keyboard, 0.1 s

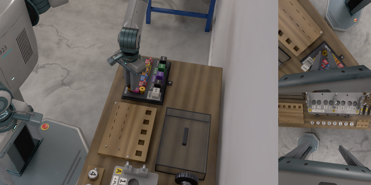R -301 769 415, 0 100 0, -32 0 -95, 128. L -33 1050 906, 0 100 0, -72 0 70, 22. Camera 1085, 0 77 64, 100 0 0

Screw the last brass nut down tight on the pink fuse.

L> w1 e1 x22
